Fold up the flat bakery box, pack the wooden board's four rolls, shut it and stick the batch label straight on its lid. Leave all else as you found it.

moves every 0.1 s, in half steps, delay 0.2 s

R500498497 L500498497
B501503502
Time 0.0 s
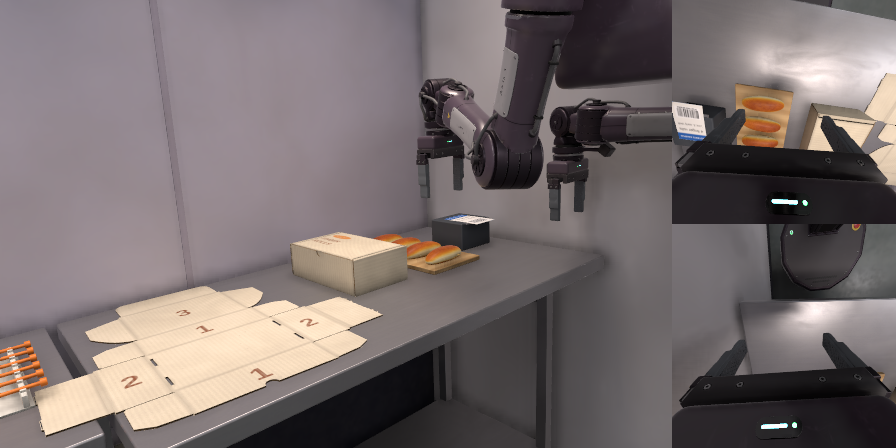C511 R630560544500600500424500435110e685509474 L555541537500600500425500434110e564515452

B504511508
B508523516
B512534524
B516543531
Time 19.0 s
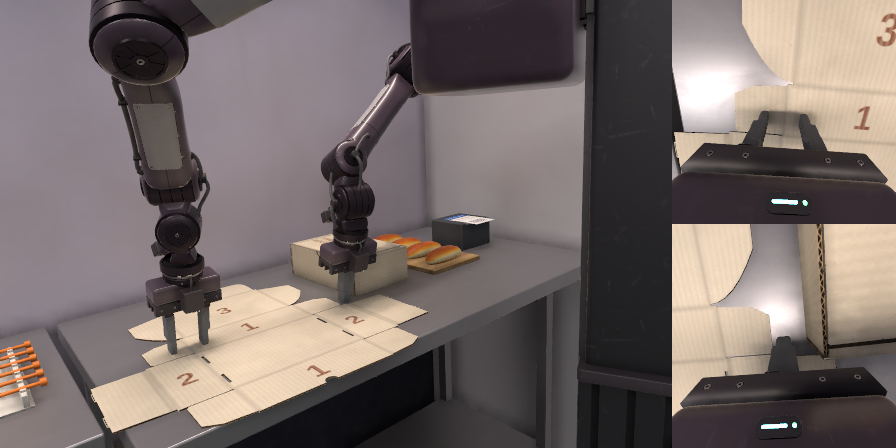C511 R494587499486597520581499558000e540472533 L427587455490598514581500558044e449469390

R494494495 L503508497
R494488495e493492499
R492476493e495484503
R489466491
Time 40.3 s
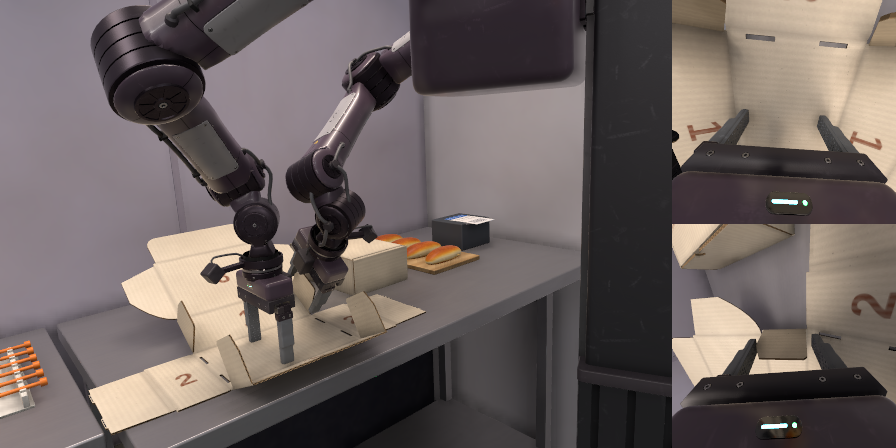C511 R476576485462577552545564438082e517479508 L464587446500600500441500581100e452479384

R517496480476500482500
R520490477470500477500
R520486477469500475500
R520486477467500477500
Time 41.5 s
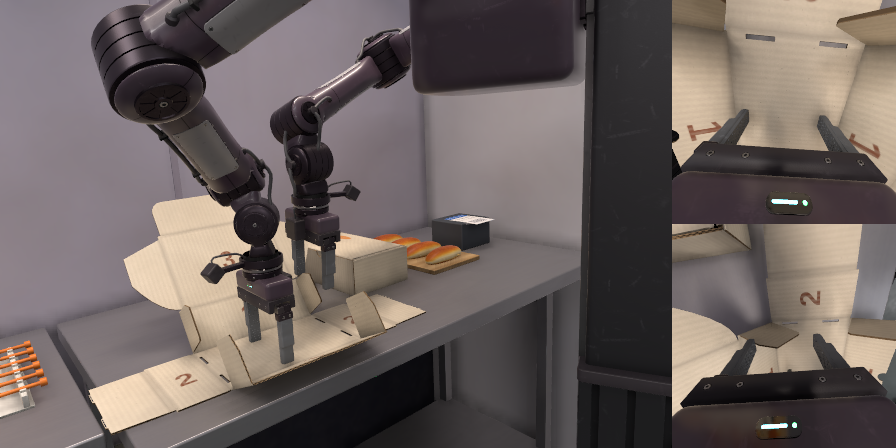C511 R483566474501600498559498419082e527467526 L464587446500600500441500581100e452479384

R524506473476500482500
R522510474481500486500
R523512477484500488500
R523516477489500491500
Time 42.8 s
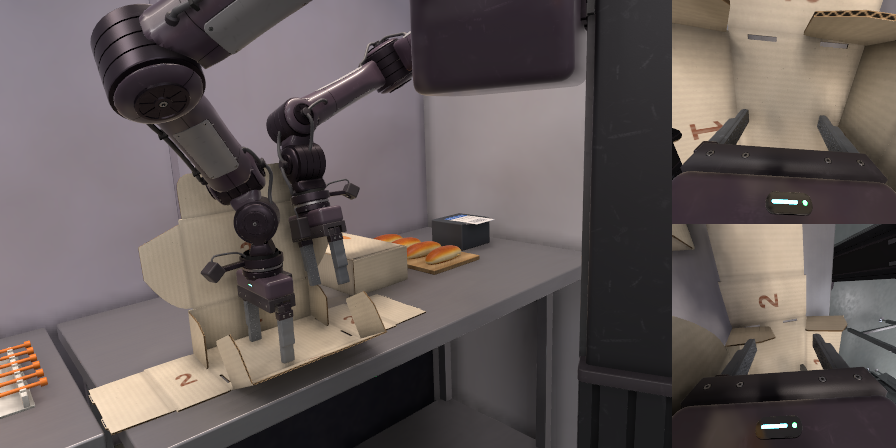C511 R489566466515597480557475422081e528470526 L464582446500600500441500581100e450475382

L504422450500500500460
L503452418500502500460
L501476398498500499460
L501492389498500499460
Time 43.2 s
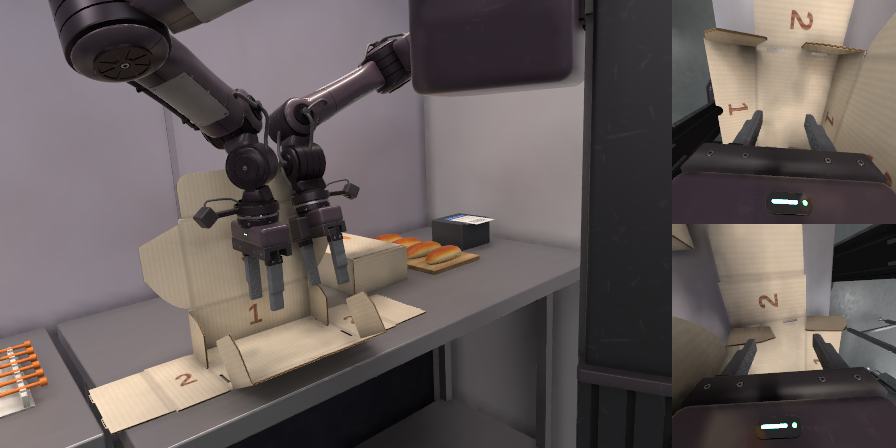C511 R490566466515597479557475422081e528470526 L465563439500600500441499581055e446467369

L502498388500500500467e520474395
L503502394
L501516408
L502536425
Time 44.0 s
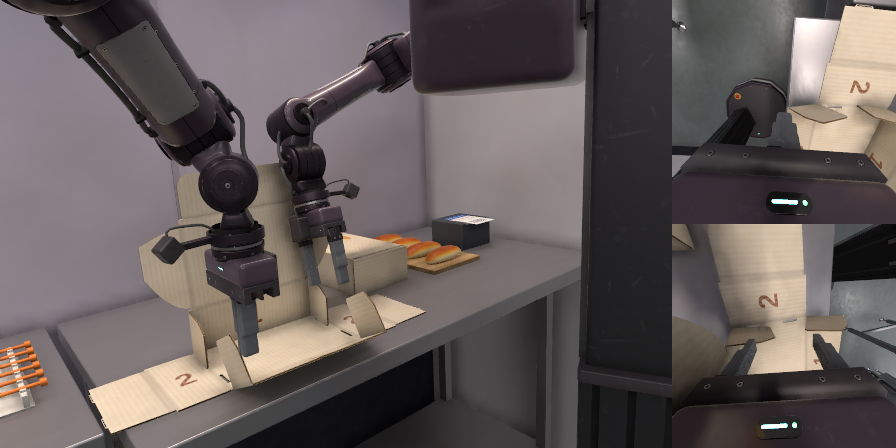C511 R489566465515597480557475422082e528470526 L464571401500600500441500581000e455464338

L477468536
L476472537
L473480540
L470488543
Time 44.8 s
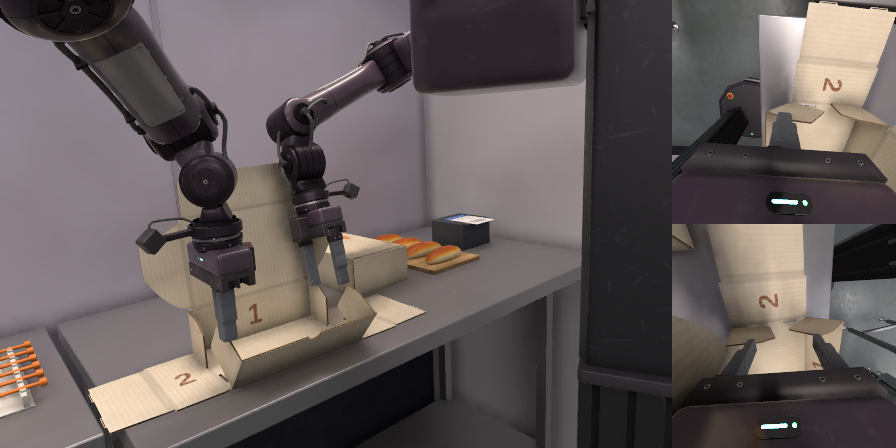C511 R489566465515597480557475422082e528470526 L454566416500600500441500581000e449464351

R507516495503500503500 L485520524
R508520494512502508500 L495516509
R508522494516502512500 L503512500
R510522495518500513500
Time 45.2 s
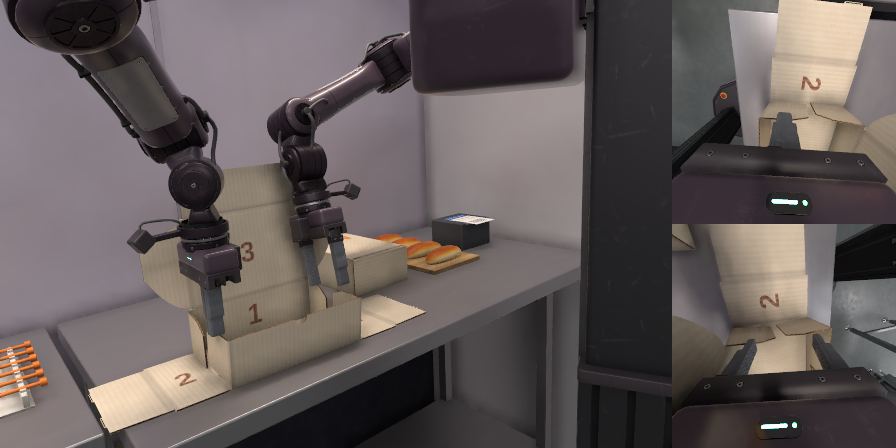C511 R489567465511598484558481421081e527470525 L448568423500600500442500581000e448465357

R510522495515500510500
R508520497510500506500 L502506494498504499500
L487486481498530499500
R508520497502500501500 L468468467500556500500
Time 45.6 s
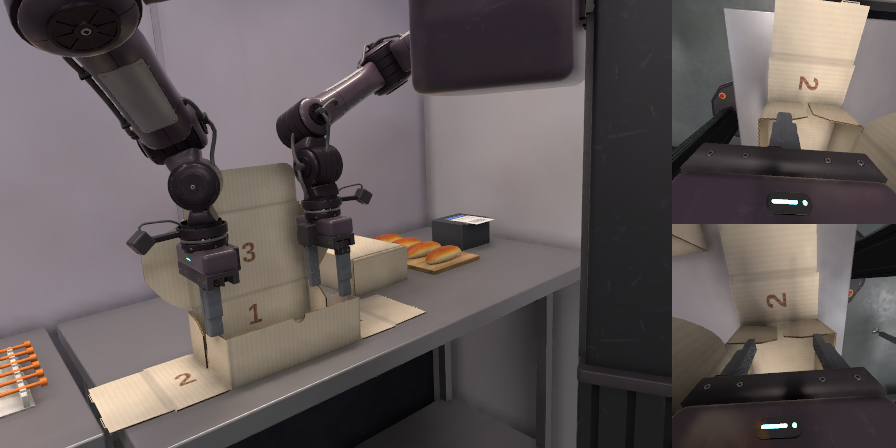C511 R490569465501600499558499419081e525471523 L448569424500600500442499581000e447465358

L448476465500566500500
L438500467500568500500
L433516473500568500500
L430520474500568500500e494488513
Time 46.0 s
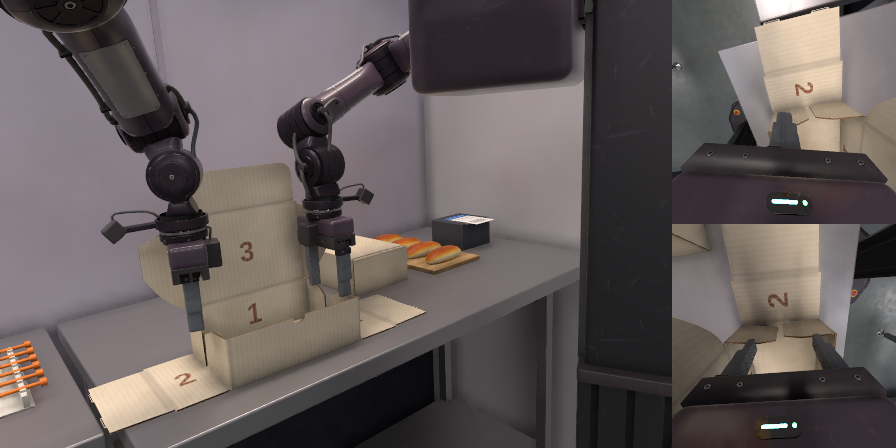C511 R490569465501600499559499419081e525471523 L438565417500600500485500599000e447460353

L429520475500570500500e494490516
L429520475502570501500e493490520
L432522475502568501500e492496527
L430520474499568502500
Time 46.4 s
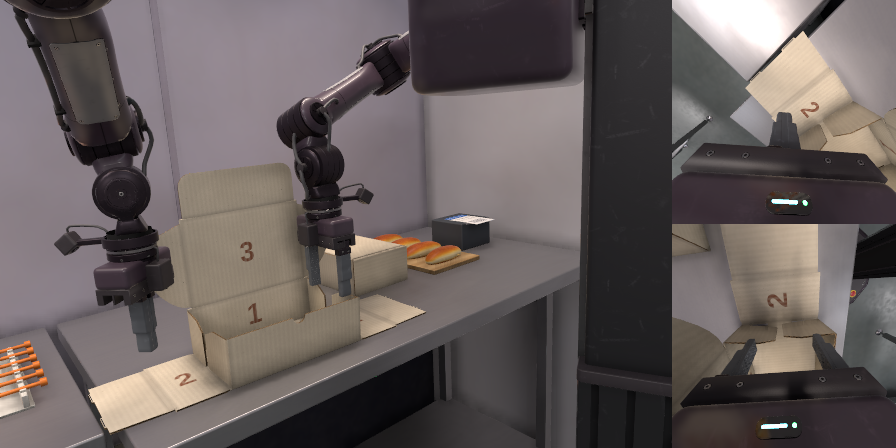C511 R490569465501600499559499419081e525471523 L423569412501600500531500595000e446458356

L432520475499570502500
L435518478502564501500
L461510484502540501500
L490502494
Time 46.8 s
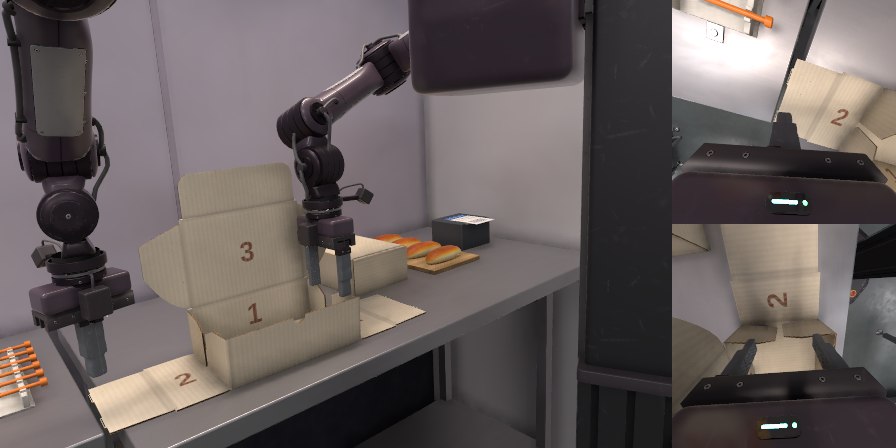C511 R490569465501600499559499419081e525471523 L408574407500600500574500567000e445458363

hold
hold
hold
R510520498502500501492 L503536500
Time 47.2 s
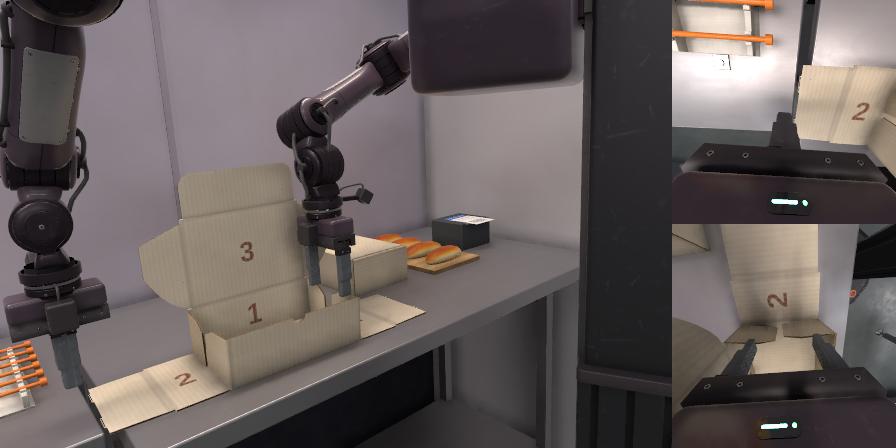C511 R490569465501600499559499419081e525471523 L404575405500600500581500558000e445458363

L504568498
L506562500
L507536504500500500500
L516514509
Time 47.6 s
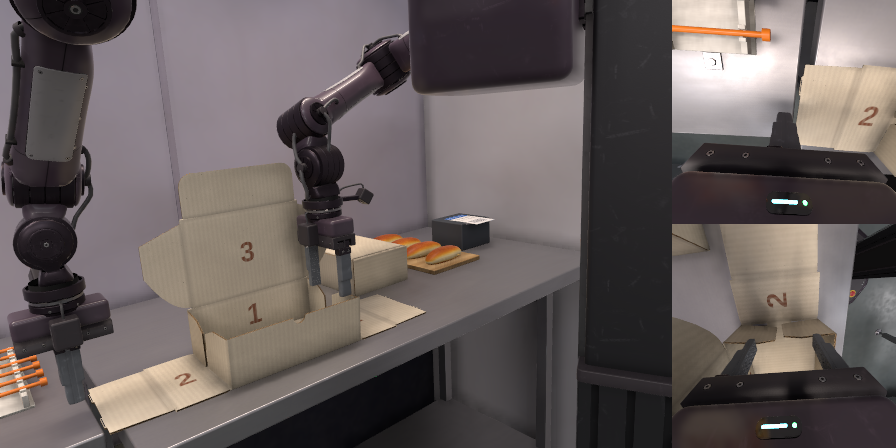C511 R490569465501600499559498419081e525471523 L404585405500600500581500559000e446465368

R508516499 L522502514
L519500511
L510498506
L506494502
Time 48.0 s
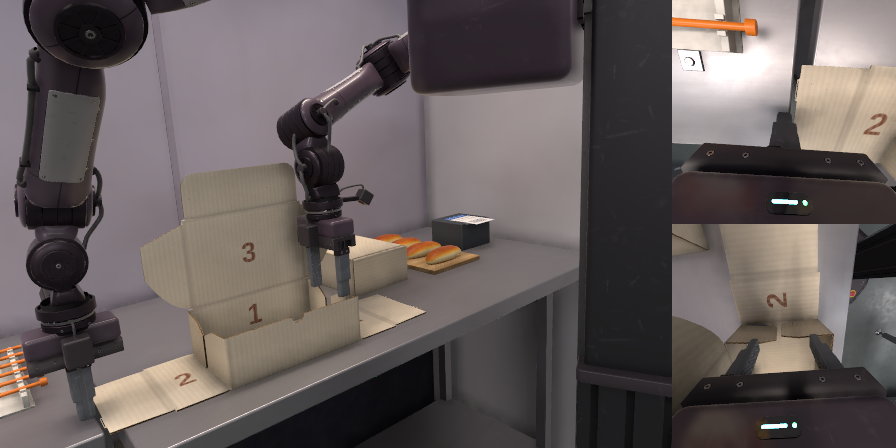C511 R490569465501600499559499419073e525471523 L407588407500600500581500559000e446466368

L506488502
L507482504
L509476505
L513464509
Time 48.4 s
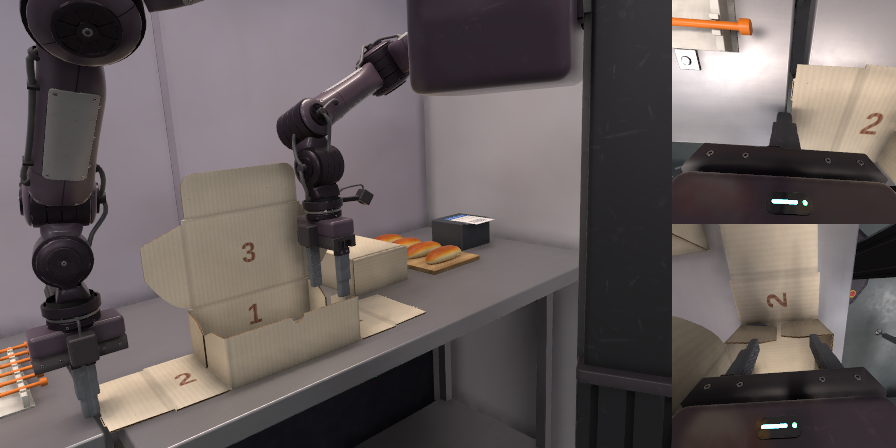C511 R490569465501600499559498419073e525471523 L407586407500600500581500559000e446465367

L518456513
L527454518
L536454523
L543460530
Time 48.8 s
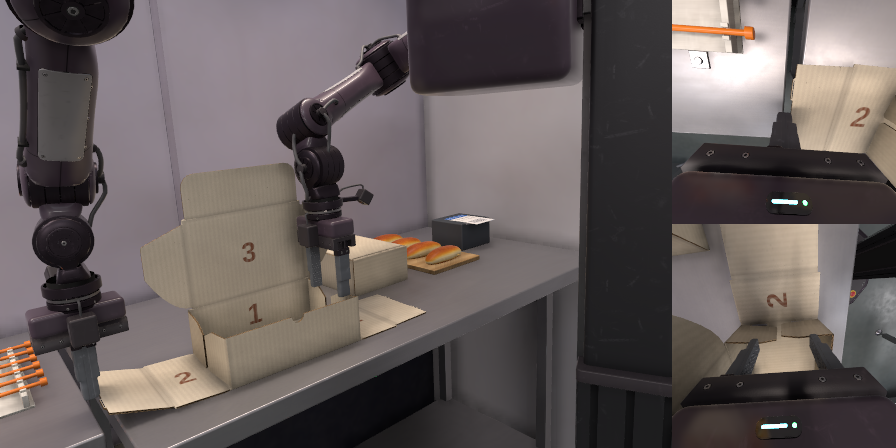C511 R490569465501600499559499419073e525471523 L409579409499600500581501559000e445459363

L545470531
L536492523
L521512513
L510512504
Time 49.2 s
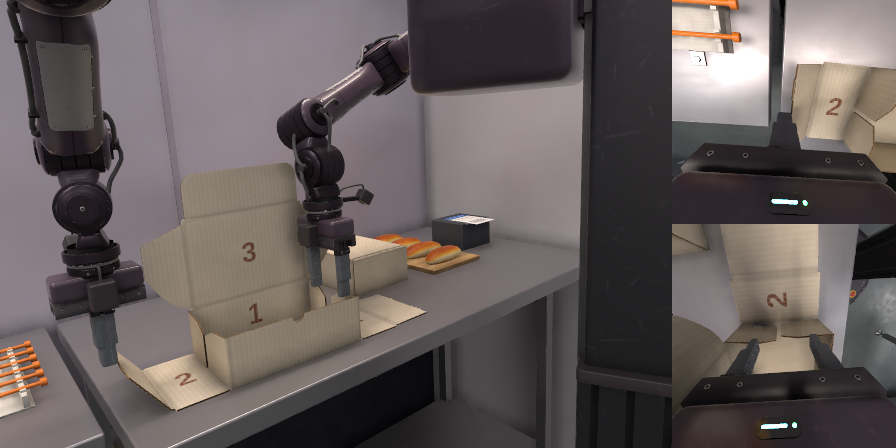C511 R490569465501600499559499419073e525471523 L416571414499600500581501559000e445456362

hold
hold
hold
L504500501500500500540
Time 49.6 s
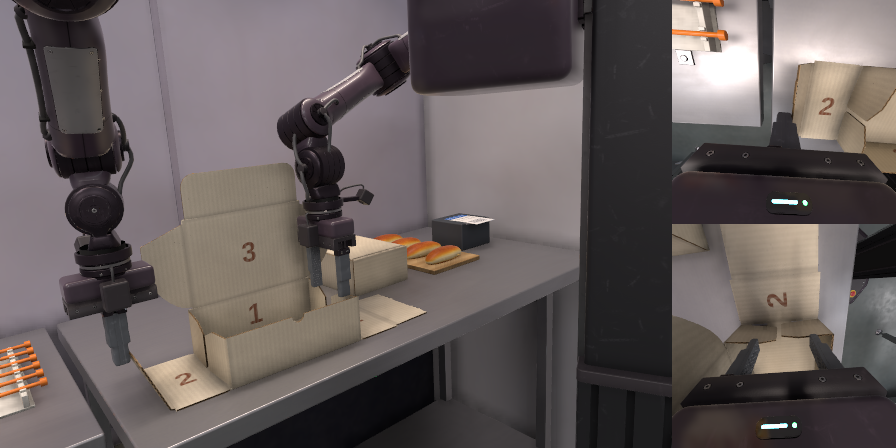C511 R490569465501600499559499419072e525471523 L417573415500600500581500559000e445457362

L504500501500500500540
L504500501500500500540
L503500500500500500540
L503500500500500500540
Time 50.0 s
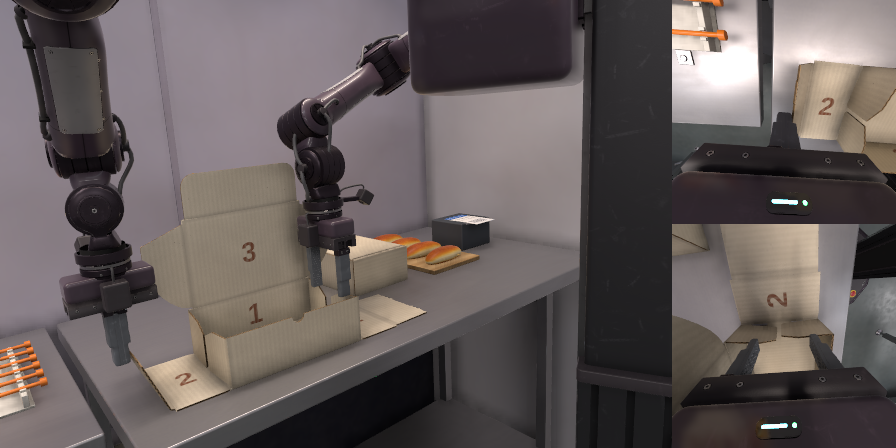C511 R490569465501600499559499419072e525471523 L417573415500600500581500559009e445457362

L503498500500500500540
L504498501500500500530
hold
hold
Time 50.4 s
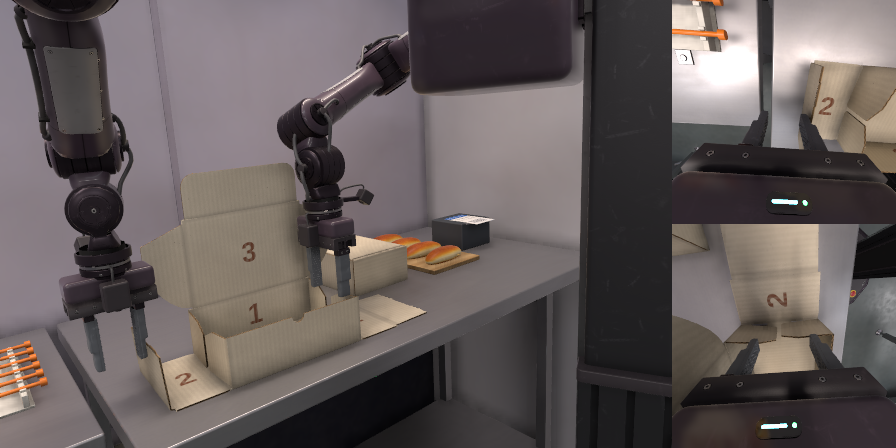C511 R490569465501600499559499419072e525471523 L417573414500600500581500559059e445457362

hold
L503502500
L503516503
L505526504
L506506508508500507500
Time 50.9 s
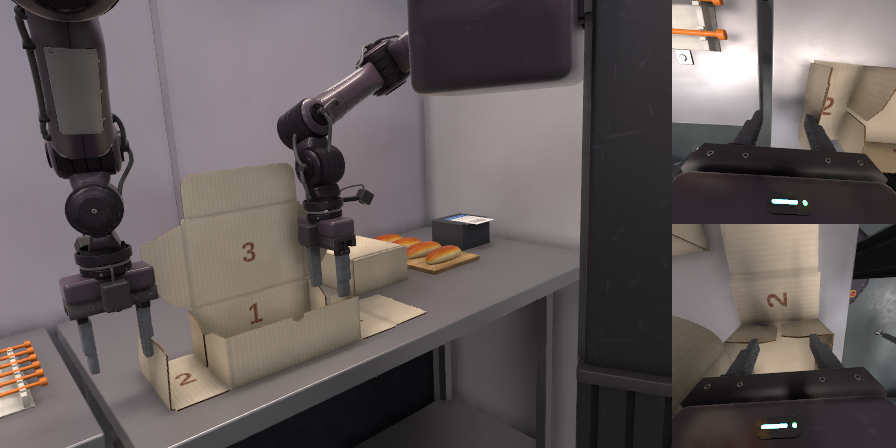C511 R490569465501600499559499419073e525471523 L417574415500600500581500559060e445458363

L511478515515500513500e502484467
L517462523519500514500
L526456528519500514500
L530462529518500513500
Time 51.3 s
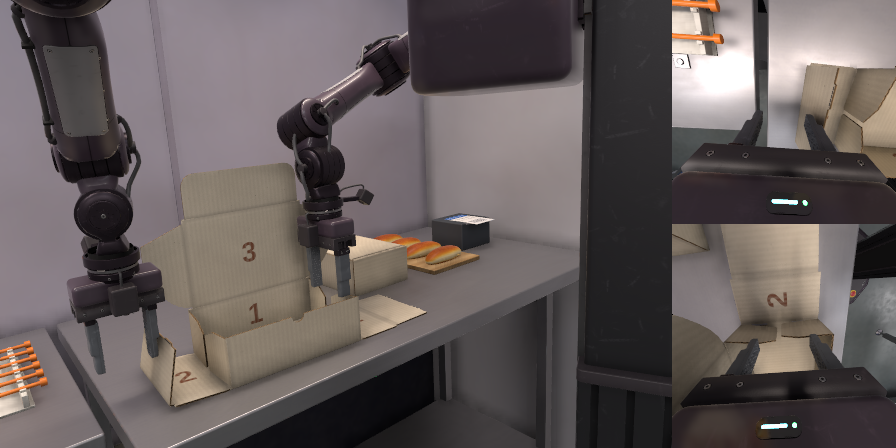C511 R490569465501600499559499419072e525471523 L419571417493599509581500558060e446455356

L530470529518500513500
L532478530519500514500
L535482533518500513500
L539486534513500509500
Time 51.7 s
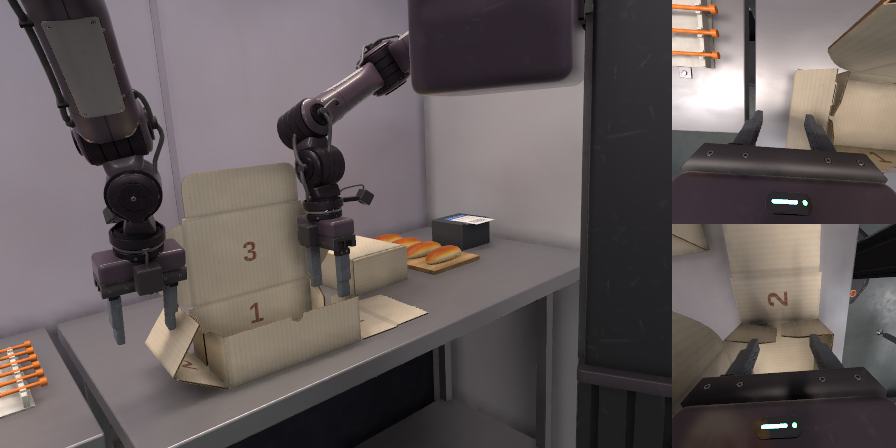C511 R490569465501600499558499419073e525471523 L427564424482595525581500558060e448454347

L544492535510500506500
L548504536
L548512536
L546516535
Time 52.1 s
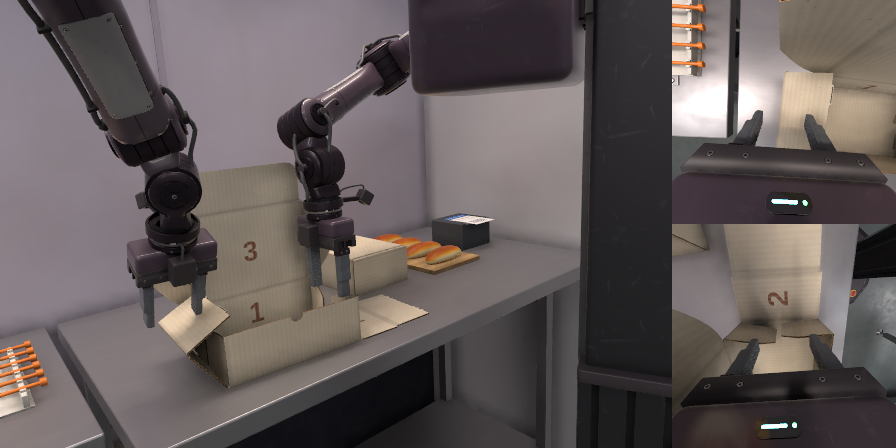C511 R490569465501600499558499419073e525471523 L435563431478593530581500558060e449456347

L542518531
L528524519
L515534507
L504544501e499520523
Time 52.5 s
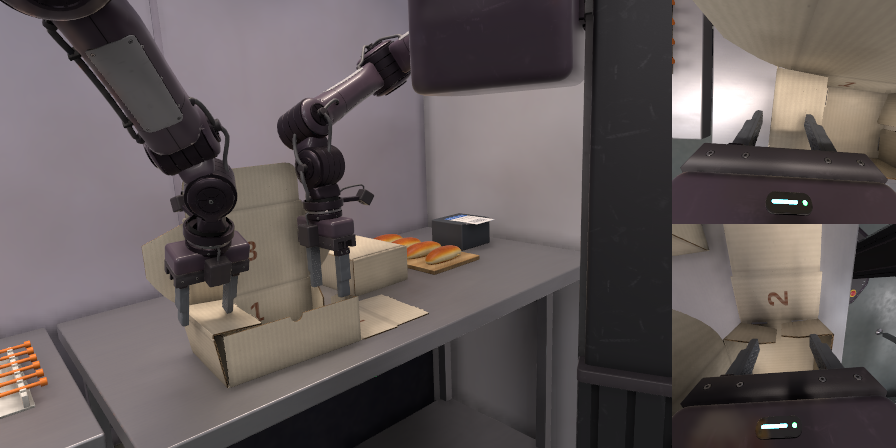C511 R490569465500600499558499419073e525471523 L443567437478593530581500558060e447460353

L498546496e499518523
L492544493
L489538491
L489530491
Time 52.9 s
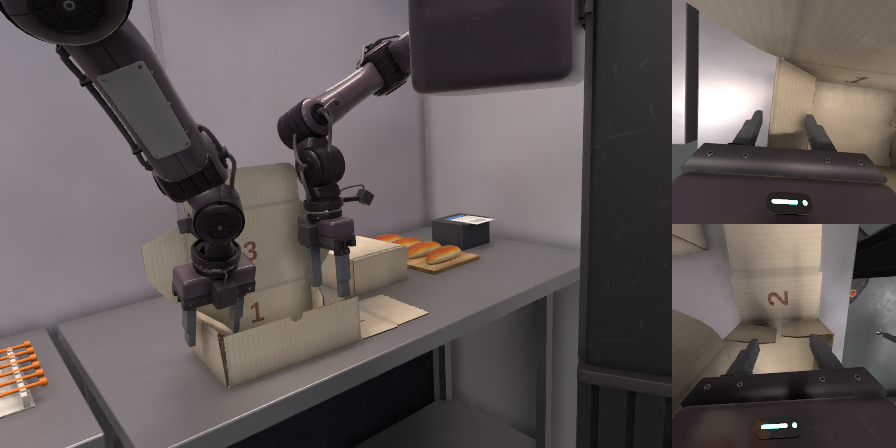C511 R490569465500600499558499419072e525471523 L443577437478593531581500558060e447464357

L494524492
L498514496
hold
hold
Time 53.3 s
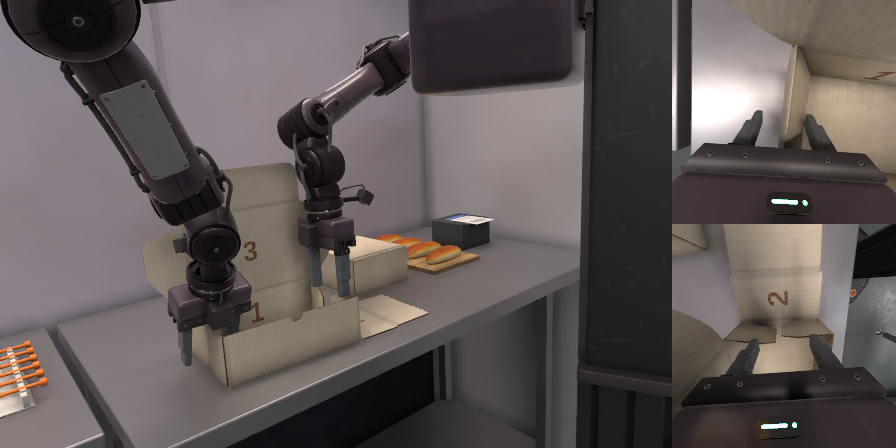C511 R490569465500600499558499419072e525471523 L441582436479593531581499558061e448466357

hold
L500500497499500502460
L500500497499500502460
L500500497499500502460
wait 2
L494498498499500502461
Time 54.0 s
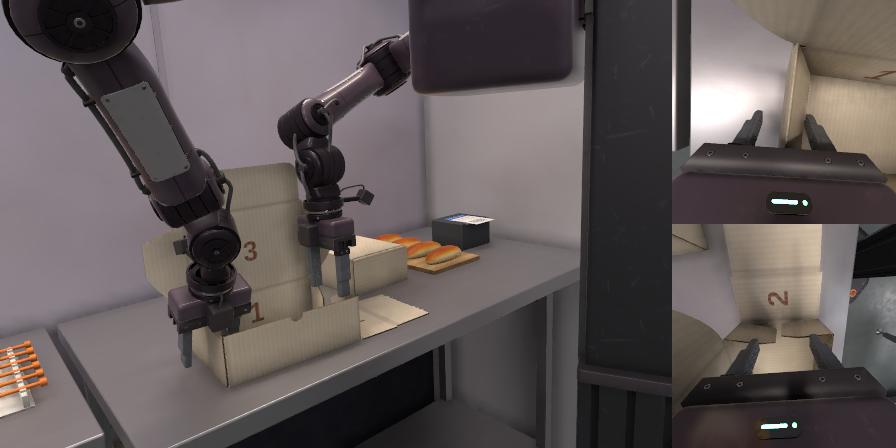C511 R490569465500600499558499419072e525471523 L441582435479593531581499558054e448467357

R508516499503500500500
L489496498
hold
hold
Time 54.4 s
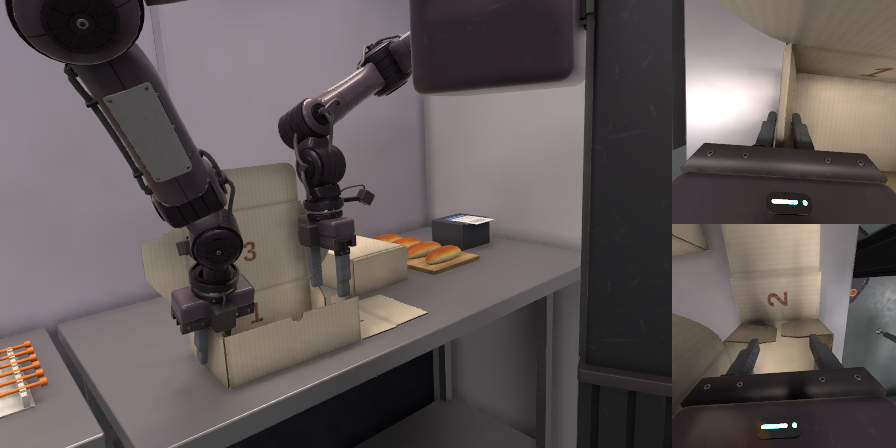C511 R490569465500600499558499419072e525471523 L442583435480593530582499558022e448467358

hold
hold
hold
hold
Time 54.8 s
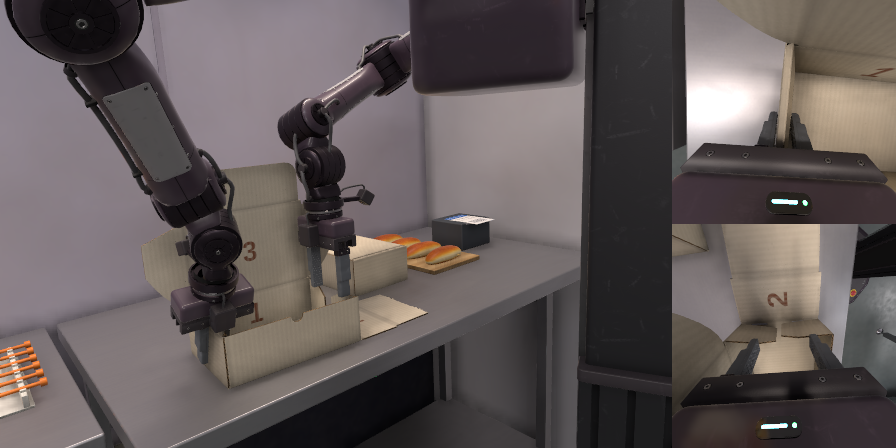C511 R490569465500600499558499419072e525471523 L442583435479593530582500558012e448467358

hold
hold
L496502502
L496514502
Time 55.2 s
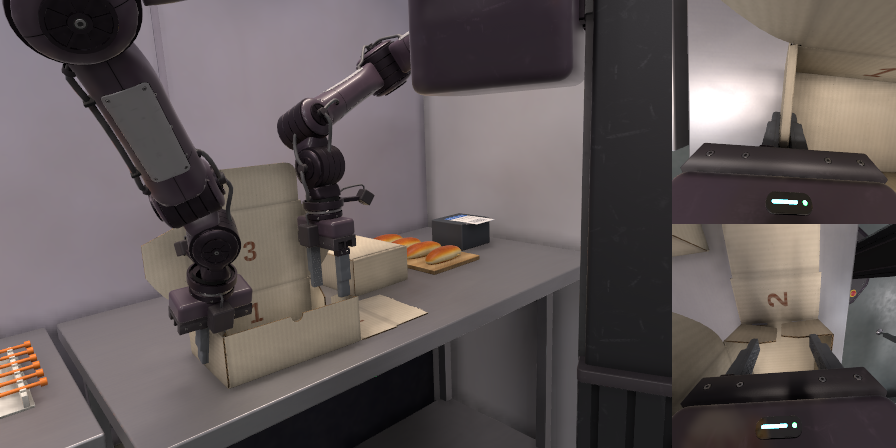C511 R490569465501600499558499419072e525471523 L442583435479593530582500557010e448467358

L496522502
L497532500
L499538502
L499540502
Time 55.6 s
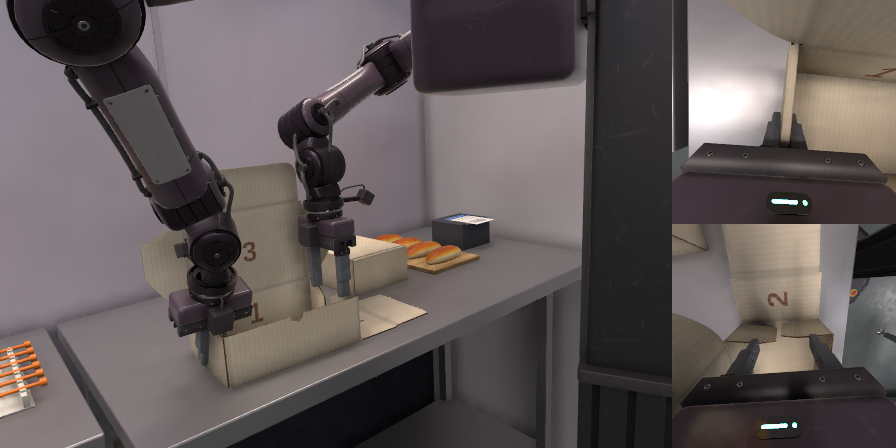C511 R490569464500600499558499419072e525471523 L441584435479593530581500558010e448468359

L497530503
L497516503
L496508505
hold
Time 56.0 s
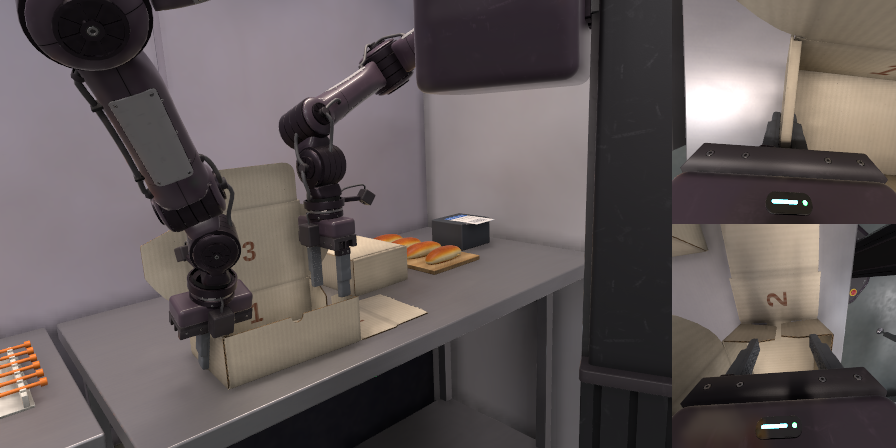C511 R490569464500600499558499419072e525471523 L442585435480594528581500558010e448468360

hold
R507490501502494501460
R513466503502486501460 L496506505
R531466519502466501460
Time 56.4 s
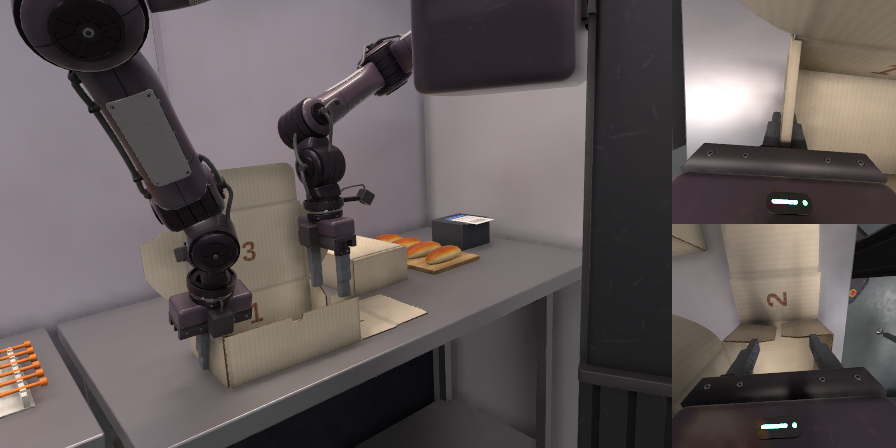C511 R490569464501600499558499419073e525471523 L442585435480594527581500558010e448468360

R552484538502444501460e530466539
R560500547502434501460
R557510547500434500460
R556518546500434500461
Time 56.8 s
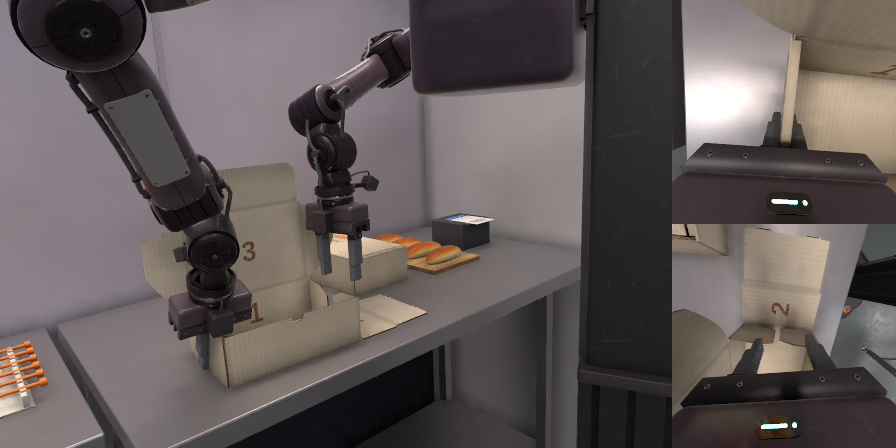C511 R498564470500600500581500441046e531465531 L442585435481594528581500558010e448468359

R554522544500434500500
R554524544500434500500e543480527
R554524544500432500500e544480525
R554522544500432500500e553488525
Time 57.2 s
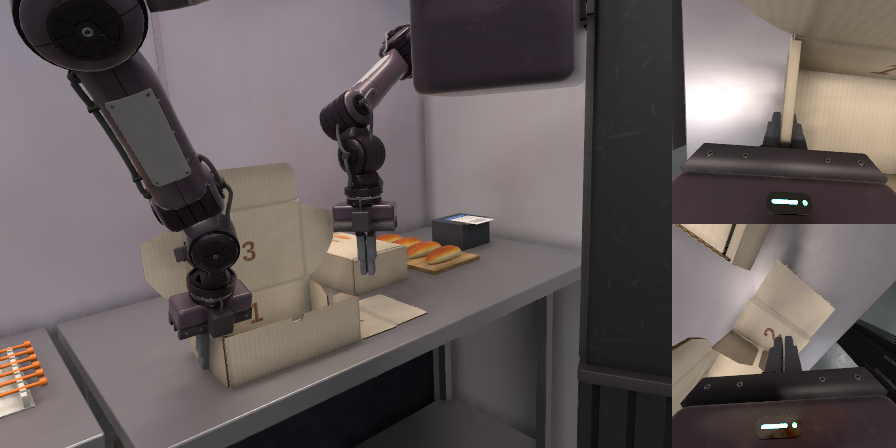C511 R511568480500600500599500487000e542461538 L442585435480594528581500558010e448468359

R554522544500434500500e570504524
R554522544500434500500e584512523
R552522540500438500500e581510517
R531514525500460500500e549506508
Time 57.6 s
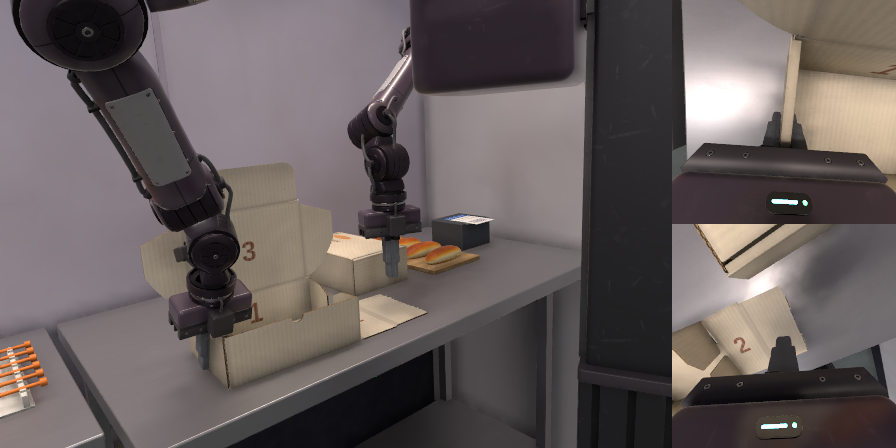C511 R522573489500600500593500537000e557461543 L442585435480594528581500558010e448468359

R509504508
hold
hold
hold
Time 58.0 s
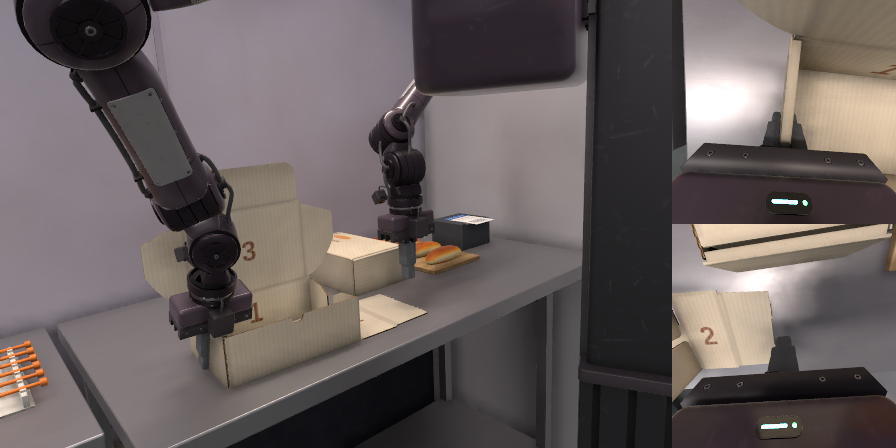C511 R528575494500600500581500558000e564461544 L442585435480594527581500558010e448468359

hold
hold
R498500499
hold
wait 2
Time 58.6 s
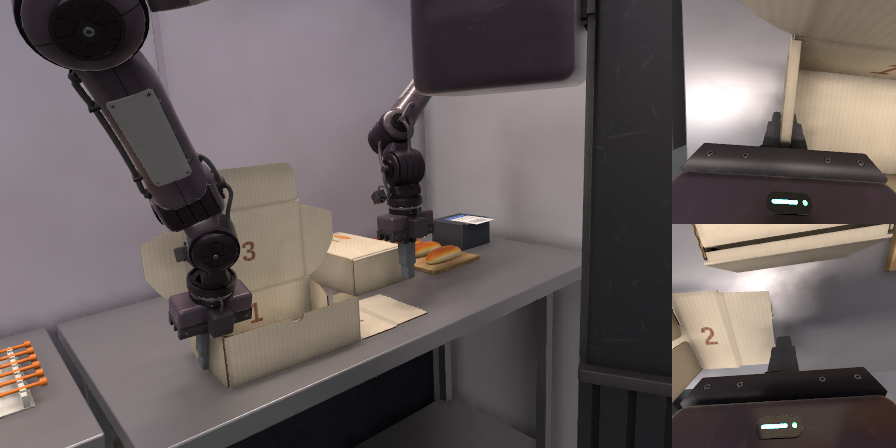C511 R528575494500600500582500558000e563461544 L442585435480594527581500558010e448468359

R505536497
R508570497500502500500
R505562497
R498536496
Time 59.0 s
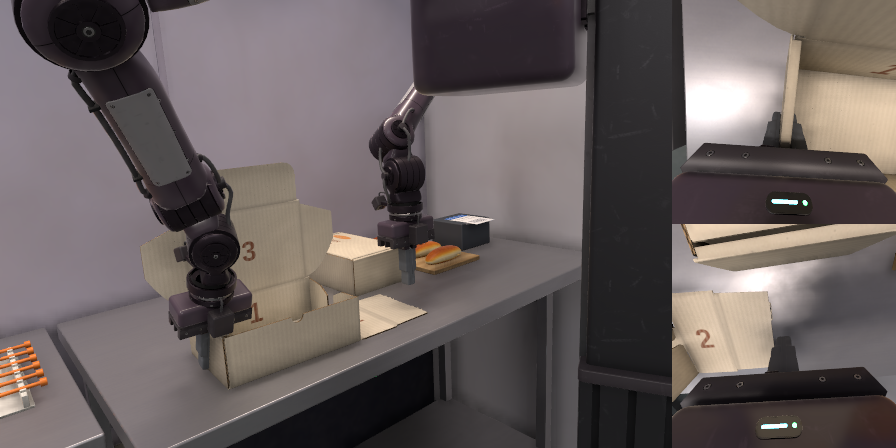C511 R529583494500600500582500557000e562466543 L442585435480594527581500558010e448468359

R488516489e497522492
R482504484e492520491
R485500487e488512492
R489498491
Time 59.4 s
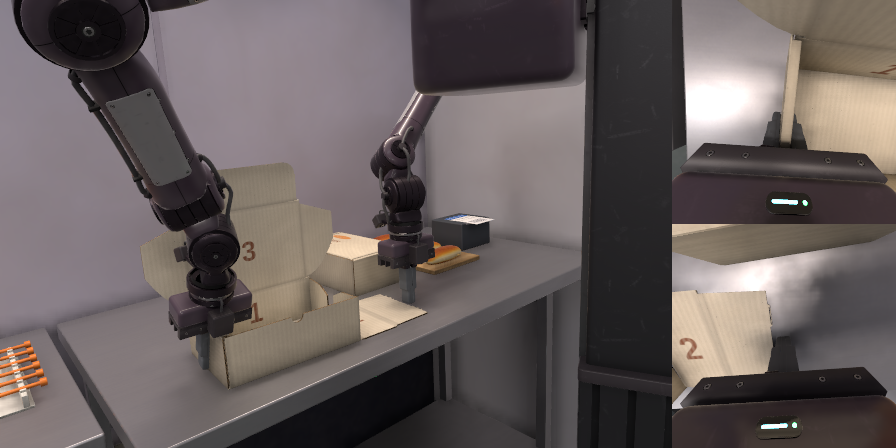C511 R526588492500600500582500557000e560470541 L442585435480594528581500558010e448468359

R495494496
R495490496
R494482495
R492474493
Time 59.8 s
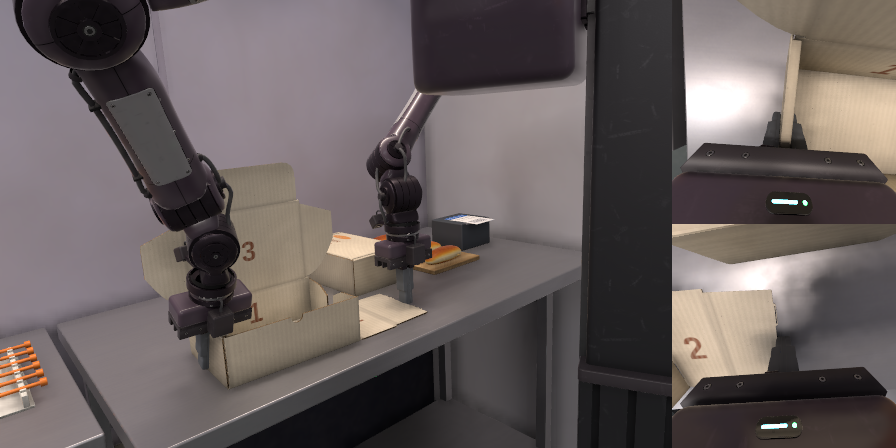C511 R526587492501600500582500557000e559470541 L441585435480594527581500558010e448468359

R488464492
R482456487
R476454482
R469454475
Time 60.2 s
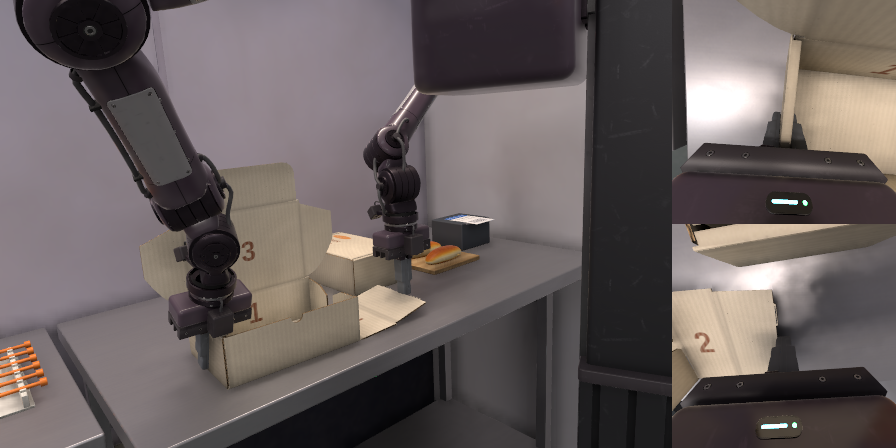C511 R525580491501600500582499557000e560468542 L441585435480594527581500558010e448468359

R460458470
R458468469
R469490475
R482510484
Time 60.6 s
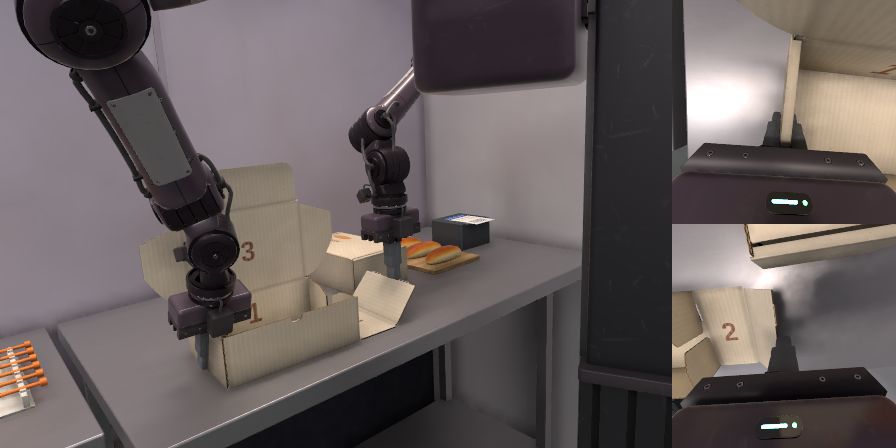C511 R518571486501600500582499557000e554466541 L441585435480594527581500558010e448468360

R495510493
hold
hold
hold
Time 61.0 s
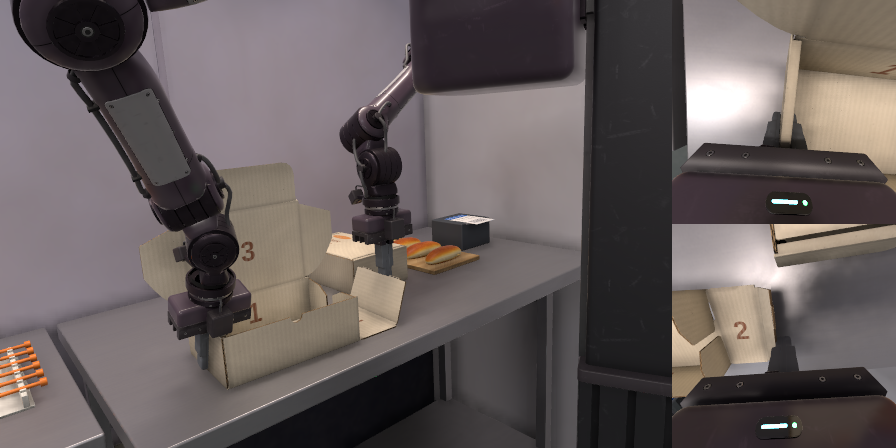C511 R516573485500600500582500557000e552467540 L441585435480594527581500558010e448468359

R498500499500500500540
R498500499500500500540
R498500499500500500540
R500500497500500500540
R500500497500500500540
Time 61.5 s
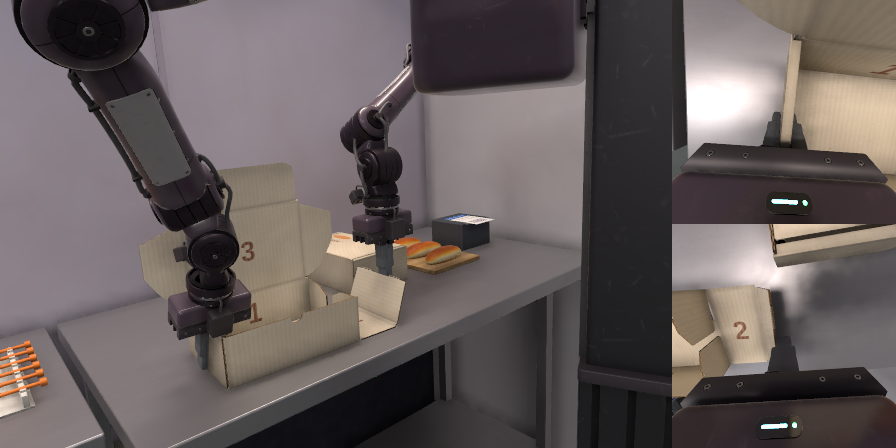C511 R516573485500600500582500557006e552467540 L441585435480594527581500558010e448468360

R500500497500500500540
hold
hold
R500502500
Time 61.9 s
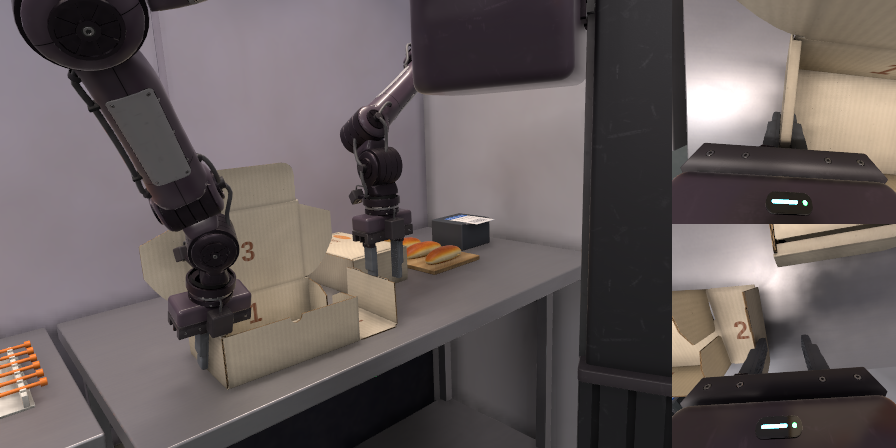C511 R516573485500600500582500557060e552467540 L441585435480594527581500558010e448468360

R496516499
R493528499502500501500
R489506498509500505500
R484474497515500510500e473492492
